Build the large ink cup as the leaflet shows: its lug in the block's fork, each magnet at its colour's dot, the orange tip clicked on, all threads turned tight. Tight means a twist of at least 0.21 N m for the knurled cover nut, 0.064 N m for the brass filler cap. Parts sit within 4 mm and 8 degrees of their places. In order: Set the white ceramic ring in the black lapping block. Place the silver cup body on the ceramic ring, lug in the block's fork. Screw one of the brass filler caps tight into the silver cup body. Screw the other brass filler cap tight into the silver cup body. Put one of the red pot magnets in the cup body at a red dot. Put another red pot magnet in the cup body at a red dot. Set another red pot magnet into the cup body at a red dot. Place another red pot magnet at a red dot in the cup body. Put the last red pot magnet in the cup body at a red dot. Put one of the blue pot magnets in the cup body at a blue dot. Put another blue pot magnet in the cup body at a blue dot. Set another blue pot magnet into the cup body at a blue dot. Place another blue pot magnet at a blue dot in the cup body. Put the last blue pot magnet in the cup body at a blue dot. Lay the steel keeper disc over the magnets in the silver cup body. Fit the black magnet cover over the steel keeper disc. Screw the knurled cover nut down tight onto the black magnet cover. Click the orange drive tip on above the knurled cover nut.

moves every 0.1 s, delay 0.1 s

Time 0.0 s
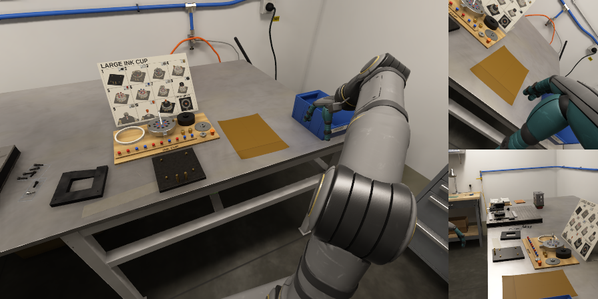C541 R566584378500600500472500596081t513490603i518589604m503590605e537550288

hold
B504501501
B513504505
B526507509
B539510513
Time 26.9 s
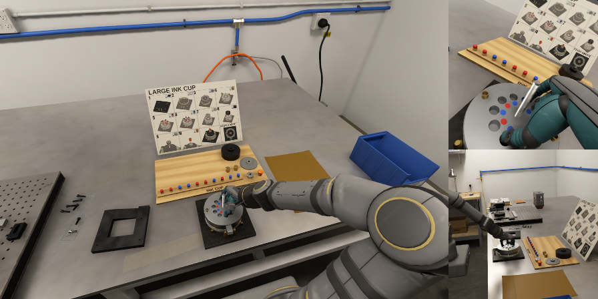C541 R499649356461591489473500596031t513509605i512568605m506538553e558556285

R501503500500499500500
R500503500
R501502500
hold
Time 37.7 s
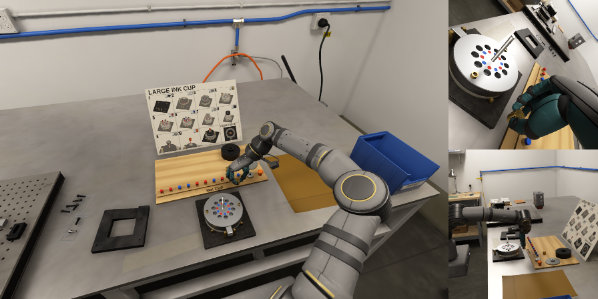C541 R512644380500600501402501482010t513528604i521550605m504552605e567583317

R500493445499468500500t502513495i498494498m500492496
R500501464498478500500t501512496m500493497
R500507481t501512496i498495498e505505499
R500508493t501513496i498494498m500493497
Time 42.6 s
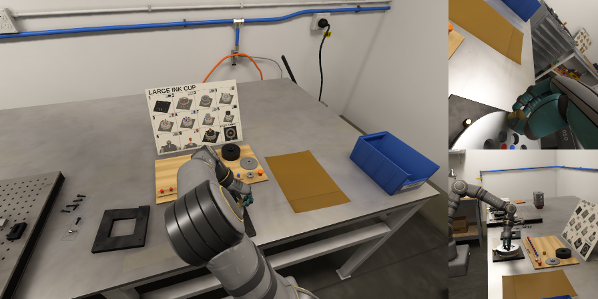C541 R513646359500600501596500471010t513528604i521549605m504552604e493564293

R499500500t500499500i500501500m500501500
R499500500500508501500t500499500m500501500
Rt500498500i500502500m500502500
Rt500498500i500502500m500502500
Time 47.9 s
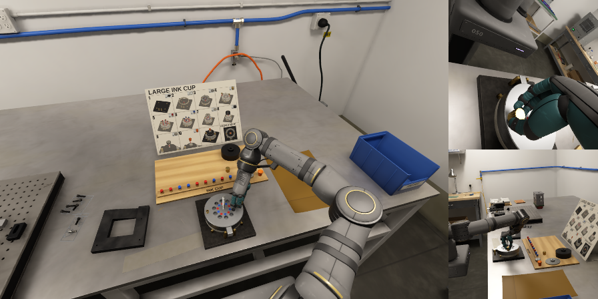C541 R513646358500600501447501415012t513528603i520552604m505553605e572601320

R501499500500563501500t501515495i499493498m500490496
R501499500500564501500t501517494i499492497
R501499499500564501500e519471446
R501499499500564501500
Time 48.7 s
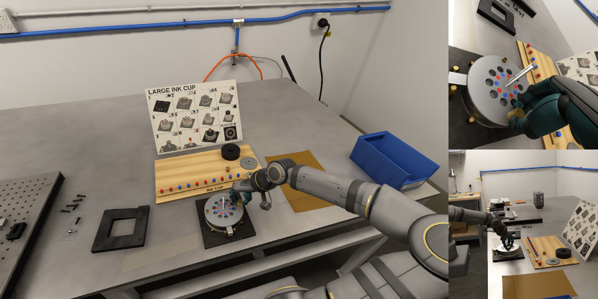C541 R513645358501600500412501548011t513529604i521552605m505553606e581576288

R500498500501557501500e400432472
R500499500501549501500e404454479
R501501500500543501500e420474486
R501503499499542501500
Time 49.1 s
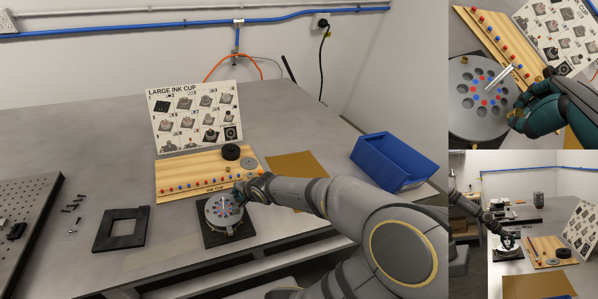C541 R513645358501600501464500593011t514529604i521552605m505552605e551551277

R501503499499548500500t499515494m500491495e465495503
R500501500499554500500
R500500501501560499500
R500500501501562499500e445504516
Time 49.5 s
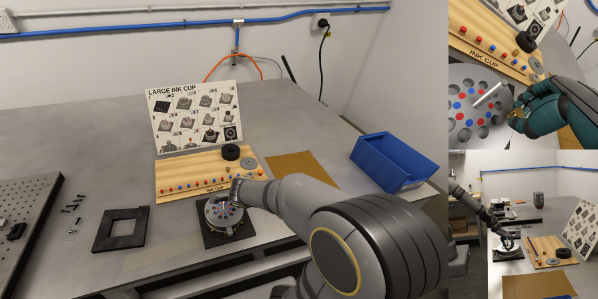C541 R513646358500600499528501596011t514529604i521552605m505552605e534548277

R501499501501563499500
R500498501501563499500
R501499501500563500500t499517494m500491497
R500499501500563500500
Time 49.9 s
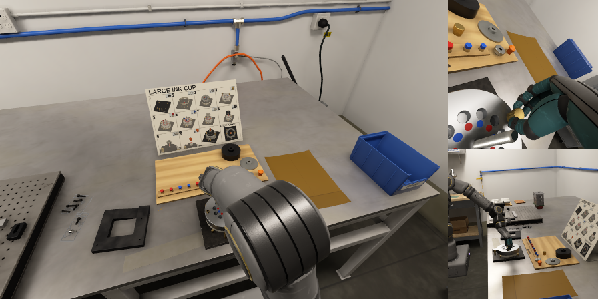C541 R513646358500600500587499550011t514528604i521551604m505551604e513551282

R500499501500563501500
R500500501500563500500
R501500501499563501500
R501500501499558501500t500513496i499496499m500494497
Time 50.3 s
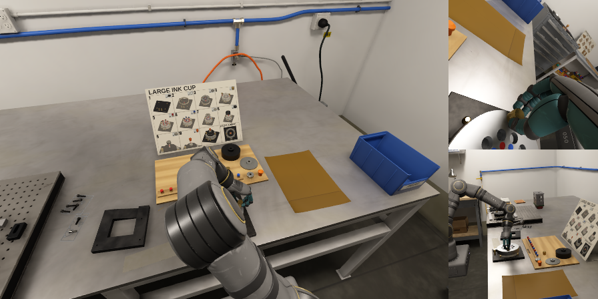C541 R513646358501600501597500475011t513528604i520551604m505551605e494562290

R501500501499539501500t500504499i500499500m500498499
R501500500500519500500t500499500i500501500m500501500
R500500500500506500500t500499500i500501500m500501500
Rt500498500i500502500m500502500
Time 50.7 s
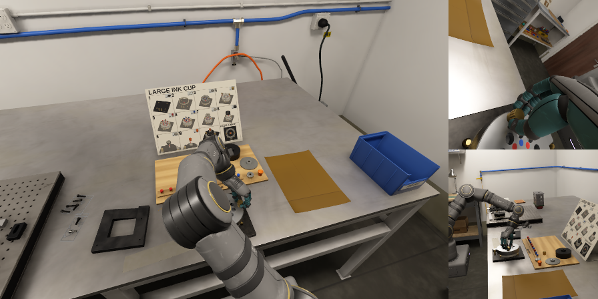C541 R513646358500600500577500437013t513526604i521552605m505552605e490570300

Rt500498500i500502500m500502500
Rt500496500i500504500m500504500
R501499500m500503500
Rm500503500
R501499500500495500500
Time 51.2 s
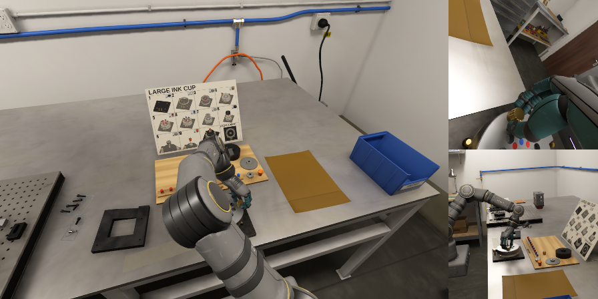C541 R513646358500600500577500436021t513522604i521556605m505556605e490571300

R501500500500477500500t500499500i499500500
R501500500500457501500i499501500e505480471
R501499499500443500500
R501499499500438500500e523468459
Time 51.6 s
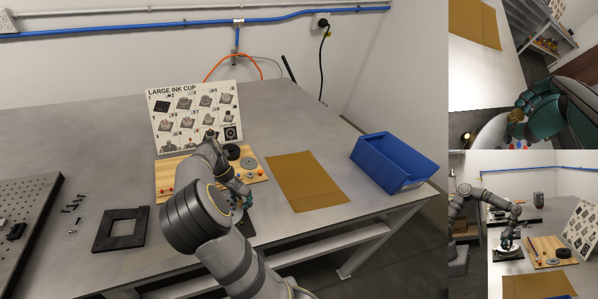C541 R513646358500600500585500448024t513521604i520557605m505558605e490568296

R501499499500436500500i500500501
R501500499500436500500e544467466
R502500499500436500500
R502500499500438500500e571472483
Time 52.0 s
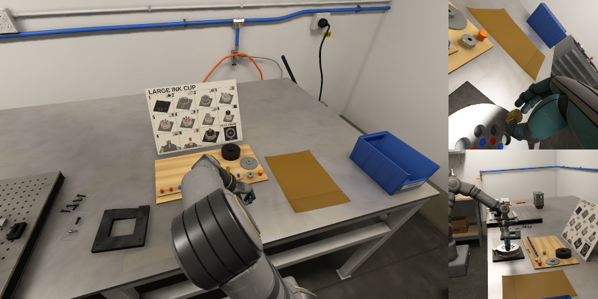C541 R513645358500600500596500529024t513521604i520558606m505558605e500556283

R501502499500442500500
R500503499500447500500e602491509
R500504500500447500500
R500500502501444501500e590515499
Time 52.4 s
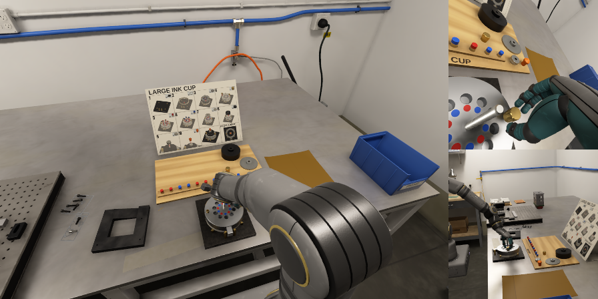C541 R514646358500600499553501585024t513521604i520558606m505558605e529549280

R501498502501441501500
R502498502501441500500
R502498502501442500500
R502499503501443500500
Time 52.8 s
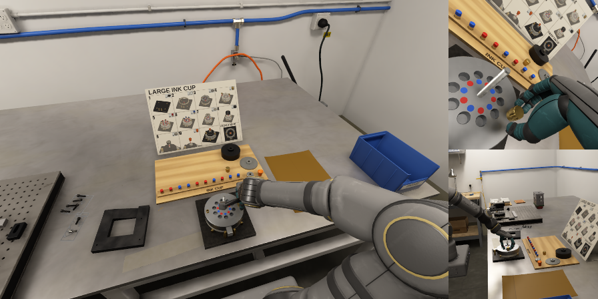C541 R514646358500600499486501599024t513521604i520558606m505558605e559556280

R501500503500442500500
R500501502500440500500
R499501501500437500500
R499501501500436501500e514572542
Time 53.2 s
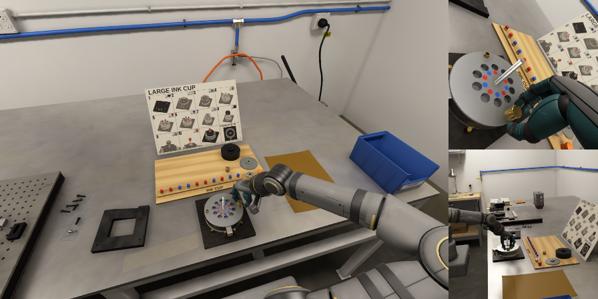C541 R514645359501600500426501567024t513521604i520558606m505558605e586582286

R499501501500436501500
R499501501500436500500i500500499e485541552
R499500501500436500500
R499500501500436500500
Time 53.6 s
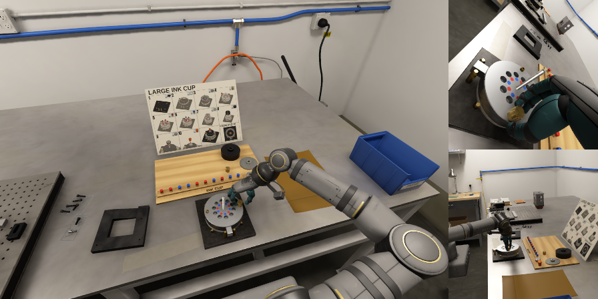C541 R514646359500600500400500497024t513521604i520558606m505558605e588604301

R498499501500436499500t500503500i500497500m500497500
R498499501500437499500t500504500m500495500
R498499501501442499500t500504500i500496500m500495500e461485536
R499499501501460499500t500504500i500496500m500495500
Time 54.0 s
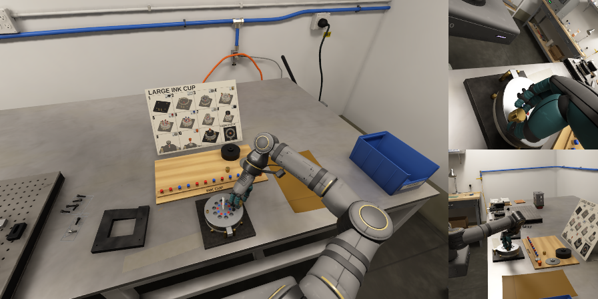C541 R513646358499600500425499434022t513522604i520557605m505557605e576608318

R500498501i500496500m500500499
Rt500500499i500501500m500499499
Rt500506498i499498499m500496498
R501499501500500500500t501511496i499496498m500493497
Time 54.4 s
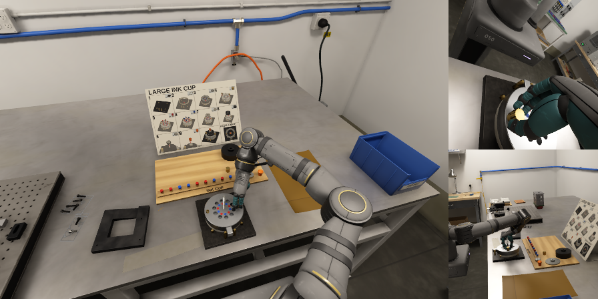C541 R513646359500600500460500408015t513526604i520553605m505554605e570604323

Rt501506498i499497499m500495498
Rt501507498i500497499m500494498
R500499500500505500500t501509498i499495499m500492498e502492497
R501499500500524500500t501512497i499494499m500491497e513483485
R501500500500544500500t501514495i499493498
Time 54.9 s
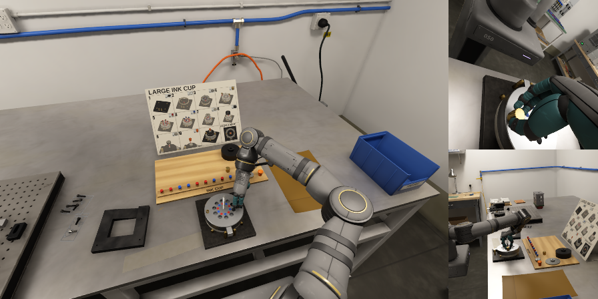C541 R513646359500600500457500410012t513528603i520553605m505553605e570604323

R502500499500557500500t501516494m499490495
R502500499500562500500i499493497
R501499500500564500500t502515494e531482450
R501499500500564501500i499493498
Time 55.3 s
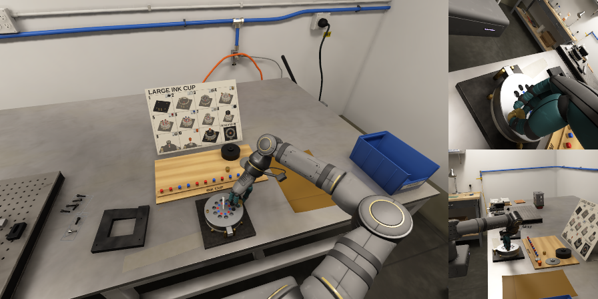C541 R513646358501600500411501455011t513529603i520552604m505553605e579597312

R501499500500564501500
R501499499500564501500
R500499499500564501500
R500499499500563501500
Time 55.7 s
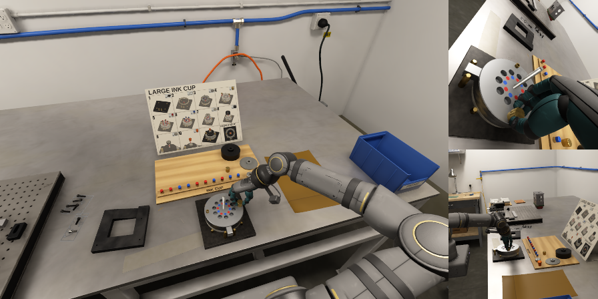C541 R513646358501600500405501530011t514529603i520553605m505553605e585586294

R500499500501562501500t500513495i498491497e427417462
R500498500501560501500e404423468
R500499500501554501500e399442475
R500500500500546501500
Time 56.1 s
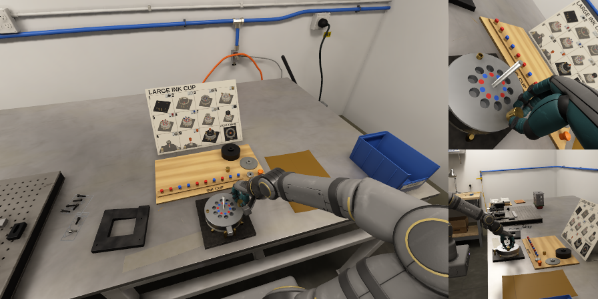C541 R513645358501600500443500582011t514529603i520554605m505552605e564558280

R500502499499541501500e431481490
R500503499498544500500e456492499
R500503500499551500500
R500501501501558500500
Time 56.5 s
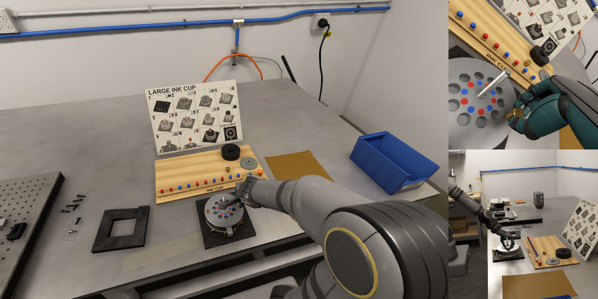C541 R513646358500600499502501600011t514529603i520553605m504552604e538549275

R500501501501562500500
R500500501501563499500t499515494m500493497e438507515
R501499501500563499500
R500499501500564499500
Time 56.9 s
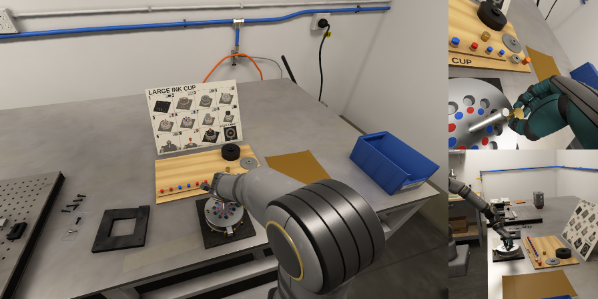C541 R513646358499600499561501579011t514528603i520552605m504551604e524549281

R500500501500564500500
R500500501500564500500
R501500501500563500500
R501500501500563500500i499494498
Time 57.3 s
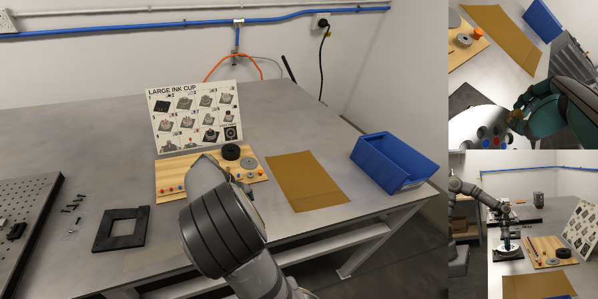C541 R513646358500600500600500504011t512527603i520551604m504551604e500557286

R501500502500563501500m500494498
R501500502500550501500t501508498i499497499m500497499
R501500501499529501500t501500500i499500500m500499500
Rt501499500i500501500m500501500
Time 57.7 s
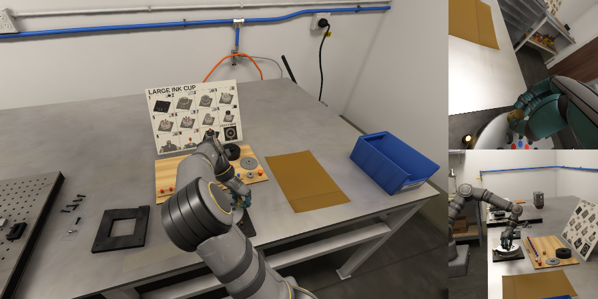C541 R513646359501600500580500440012t511527603i520552605m504552605e490569298

Rt500498500i500502500
Rt500498500i500502500m500502500
Rt500497500i500503500m500503500
hold
Rm500502500
R501500500500487500500t501498500i500501500m501502500
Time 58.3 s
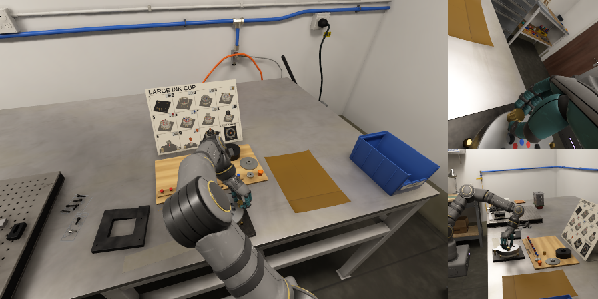C541 R513646359500600500577500436019t512523604i520556605m504555605e490571301

R501500500500465500500t501498501i500502501
R500499500501447500500m501502501e508475464
R500499499501438500500
R500499499500435500500m500501500e528466459
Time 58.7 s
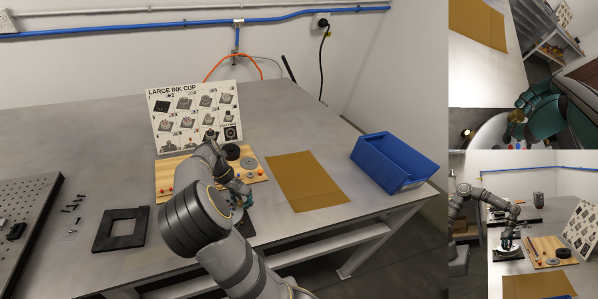C541 R513646359500600500593500464024t512521604i520558605m505557605e490567294

R501500499500434500500
R501500500500434499500e551467469
R501500500500435500500
R500501499500439500500
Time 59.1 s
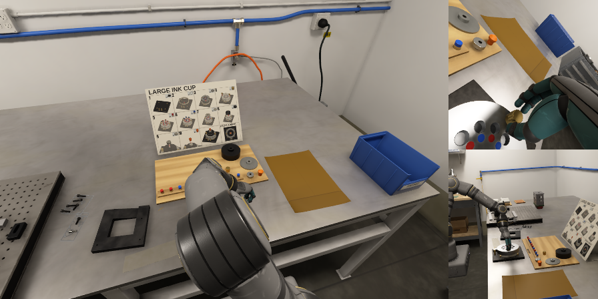C541 R513645359500600500595500532025t512521605i520558606m505558605e502555281

R500503498499445500500e599486506
R499504498499449500500e602498512
R500501501500447501500e596510506
R500498502501442501500
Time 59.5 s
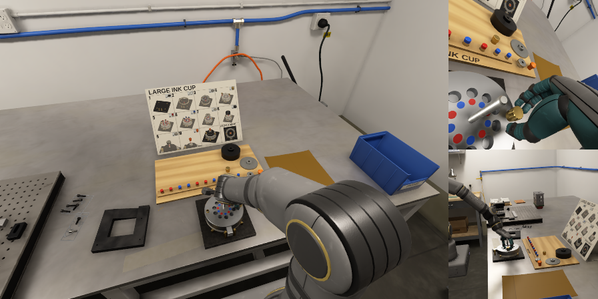C541 R513646358501600499543501590025t512521605i520558606m505558605e534549281

R501498501501440501500
R502498502501441500500
R502499502501443500500
R502500502501442500500
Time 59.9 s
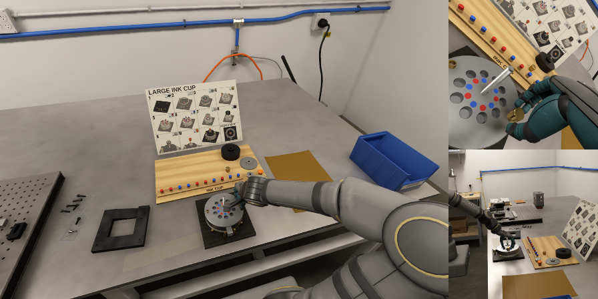C541 R513646358500600499475501597025t512521605i520558606m505558605e564558281

R501501501500440501500
R500501501500437501500
R499501501500435501500t500505500i500494500m500496500e520579541
R498501501500434500500
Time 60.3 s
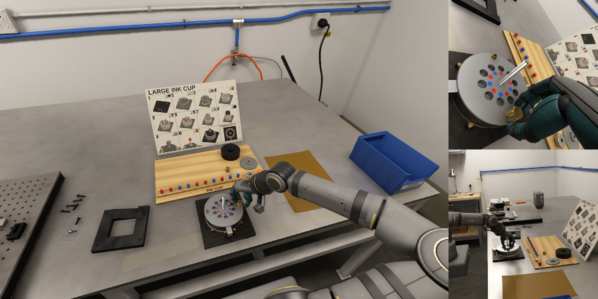C541 R514646358501600500418500557025t512521605i520558606m505558605e588588288

R499501501500442500500t500505500i500494499m500496500
R499500501500463500500t500504500i500499499m500495500
R500499501500483500500t500503499i499496499m500499500
Rt501509497i499493498m500497498
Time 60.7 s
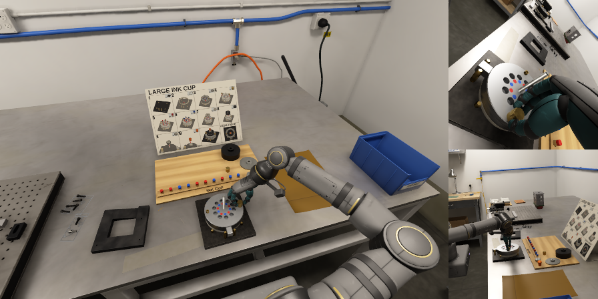C541 R513646358500600500400500492015t513526605i521554606m505554605e587604302

Rt501512495i498491497m500495497
Rt501511496
R500499500t501511496i498490497m500494498
Rt501511497
R501499500500508500500i499491498m500495498e504501493
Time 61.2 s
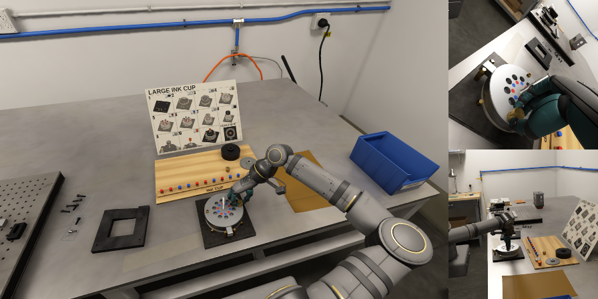C541 R513646359500600500401500488012t513528604i520553605m505553604e587604303

R501499500500529500500
R501499500500549500500t502513495i499490497m500494497
R502499499500561500500t502515494i498489496m500493497e504452454
R501499499500563500500t502516494i498488496m499492497
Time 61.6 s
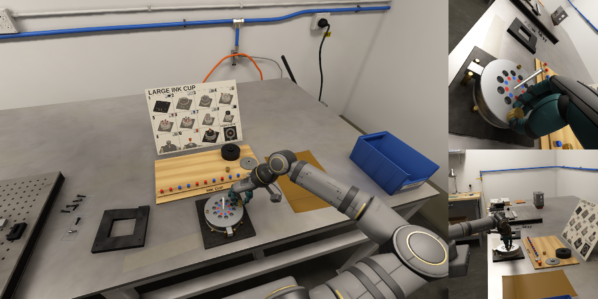C541 R513646358501600500401501516012t512528604i521553606m505553605e589601297

R501499499501562501500i497488496
R501499499501561501500e443405469
R500499499501559501500
R500500498500557501500t501514495i497488496m500495498
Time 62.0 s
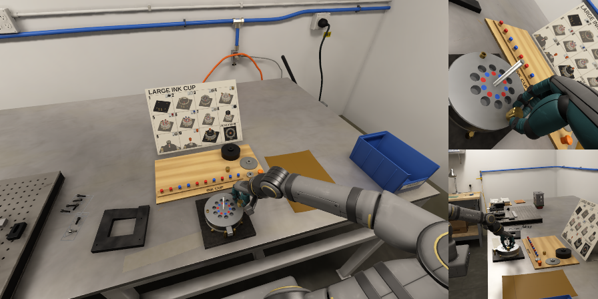C541 R514646358501600500447501584011t513529604i521553606m504551604e581573284

R499501498500559501500t501513495i498489496
R499501499500562500500t501512496m501496498
R500501499500565500500t501511496
R500500500501566499500
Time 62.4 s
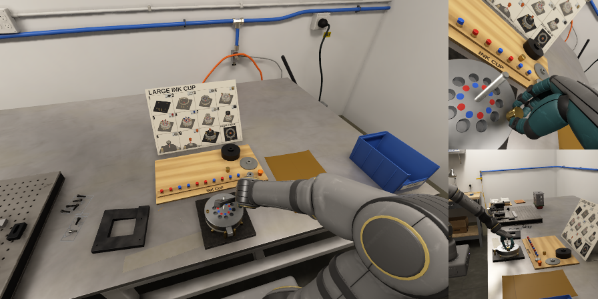C541 R513646358500600499516501599011t513529604i522553606m505551604e549551280

R500499500501566499500t501512496e390504496
R499498501501565499500t501514495i497488496
R499500501501565500500t501516494m500496498e418526512
R499500501500565501500
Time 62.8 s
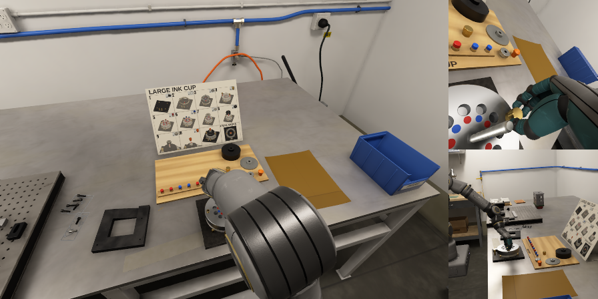C541 R513646358501600500582499558011t513528604i522552605m505551604e514551279

R499500501500565501500t502516494e452532532
R499500501499565501500
R500500501499565500500e475533542
R500500502499563500500t503513496i497491497m500496499
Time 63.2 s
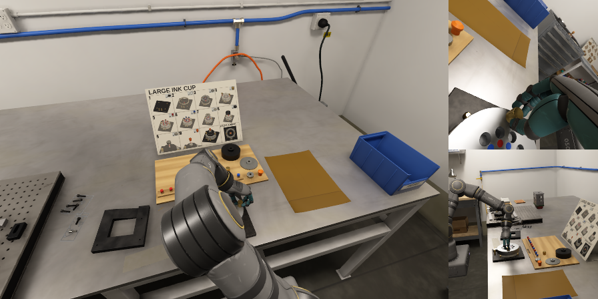C541 R513646358500600501600500492011t512528604i522551605m505551604e494562288

R501500502499547500500t501505499i499496499m500498500
R501500501500526501500t500499500i500501500m500501500
Rt500499500
Rt500498500i500502500m500502500
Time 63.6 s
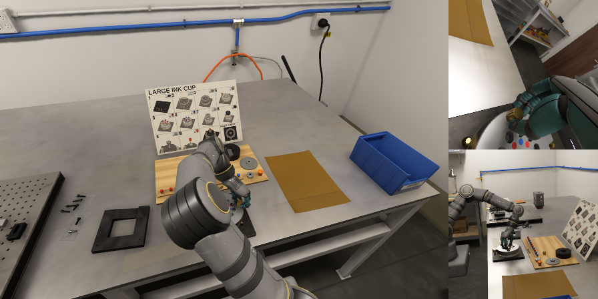C541 R512646358500600500577500436013t511527604i522553606m505552604e489571300

Rt500498500i500502500m500503500
Rt500496500i500504500m500505500
Rm500503500
Rt501497500i499503499
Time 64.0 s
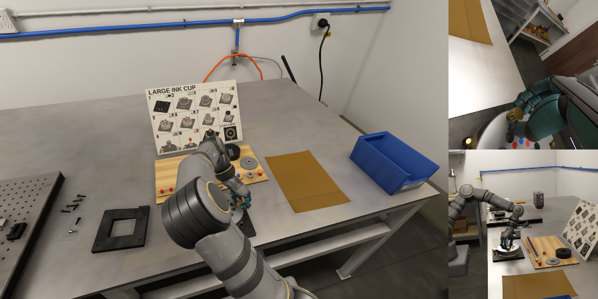C541 R512646358500600500576500436018t511524604i522555606m505555604e489571300

R501500501500498500500i498502500m500501501
R501500500500483500500t501498500i498501500e502492490
R501500499500463500500
R500499498500448500500e511474465
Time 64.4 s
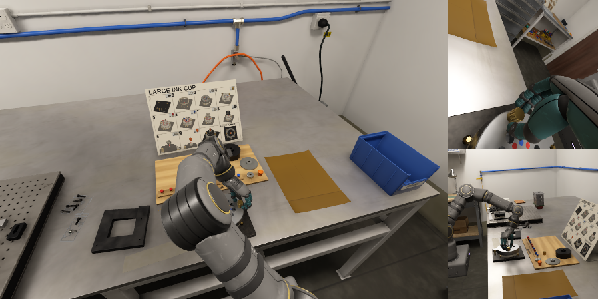C541 R513646358500600500580500440024t512522604i521559605m505558605e490570299

R501499499500441500500
R501499499500439500500e528469463
R502499500500438499500t500501501i500498500m500498500
R502499500500438499500t500504501i500495500m500495500e548469471
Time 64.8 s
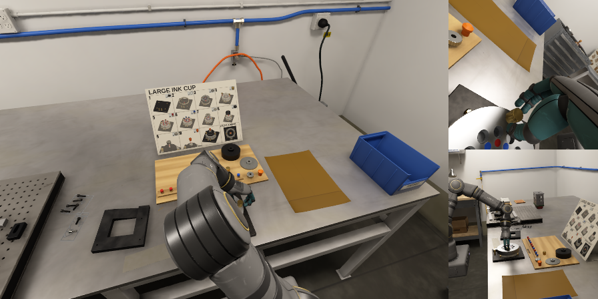C541 R513646358500600500600500502025t512521604i520558605m505558605e495560287

R501500500500440500500i500495500m500495500
R500502499500456501500t500506500i500495500m500495500
R499503499500476501500t500504499i500498500m500499500
Rt501509497i499495498m500497498
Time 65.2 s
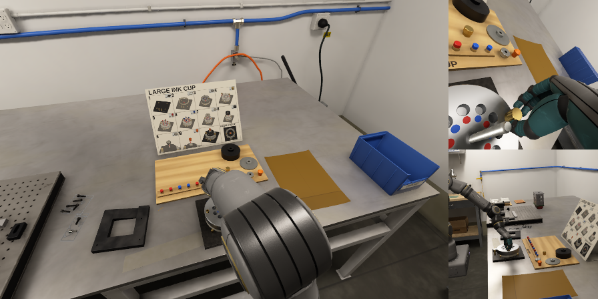C541 R513646358500600500575500566016t512525605i520554606m505553605e512551279

Rt502513495i499492497m500494497
hold
hold
R500498501500519500500t501511497m499495498e477507503
R500498501500538500500
